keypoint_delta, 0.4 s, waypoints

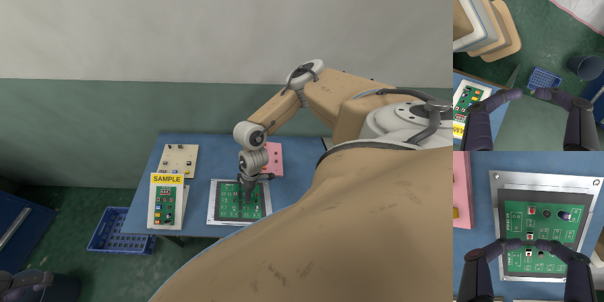R 79 619 265, 0 100 0, -3 0 -100, 19, tips 0 -18 130, 0 18 131. L -416 460 -27, 0 100 0, -93 0 -38, 19, tips 0 18 130, 0 -17 130. Base. Head -40 53. Camera 660, 0 80 61, 100 0 0

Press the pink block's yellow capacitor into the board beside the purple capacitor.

R542491628502499502493500503t500500500i500501500 L501500500495500499503500503t500500500i500500500 B500500500 E500500
